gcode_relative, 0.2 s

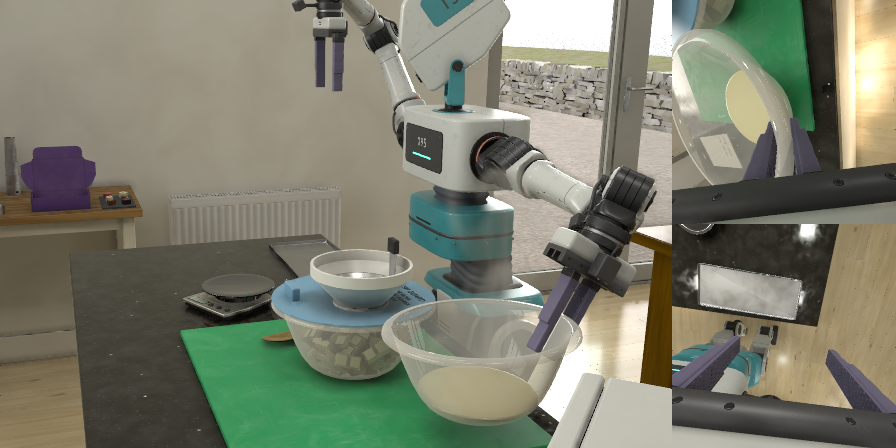R 300 -249 435, 0 0 -100, 0 -100 0, 128. L 310 795 132, 51 4 -86, -86 1 -51, 19. Base. Camera 961 1747 590, -32 -92 -24, -95 32 1

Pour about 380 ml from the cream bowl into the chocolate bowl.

T2 G91 G1 X18.3 Y-2.0 Z23.6 A2.7 B-0.6 C-0.4 S0.0
